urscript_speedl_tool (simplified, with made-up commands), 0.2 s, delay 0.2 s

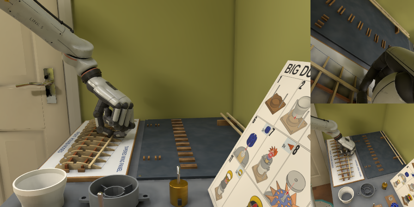R -146 276 856, -15 98 -10, 97 13 -19, 0, tips 24 55 155, 26 77 157, 10 63 94, -15 59 84, -31 58 76. Base. Camera 288, -1 19 98, 100 3 0

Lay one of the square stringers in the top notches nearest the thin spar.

speedl(in_tool([-0.002, 0.000, -0.011, 0.00, 0.00, 0.00]), a=5)
rq_move(255)
set_thumb([-0.002, -0.022, 0.009])
set_index([0.000, 0.018, 0.006])
set_middle([0.000, 0.000, 0.000])
set_ring([0.000, 0.000, 0.000])
set_little([0.000, 0.000, 0.000])
set_base([0.000, 0.000, 0.00])
